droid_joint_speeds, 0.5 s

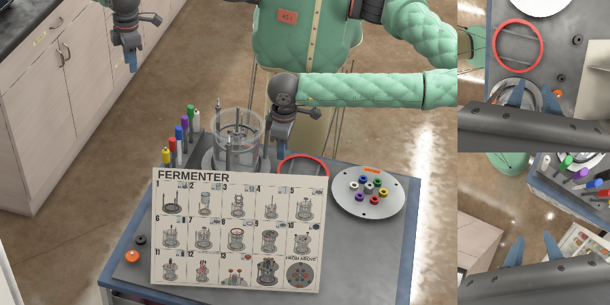R joints 104 79 -85 127 -77 103 -80, 555 -429 290, 0 0 -100, 78 63 0, 39. L joints 99 35 -98 118 94 -87 -9, 643 42 150, 0 6 -100, 100 -4 0, 34. Torso joints 710. Base. Camera 1897 185 1304, -71 -17 -68, -25 97 2

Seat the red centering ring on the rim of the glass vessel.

[0.01, 0.00, 0.01, -0.01, 0.01, 0.01, 0.00, 0.65, -0.15, 0.19, -0.11, 0.01, -0.20, 0.20, -0.16, 0.75, -0.009, 0.000, 0.000, 0.000]
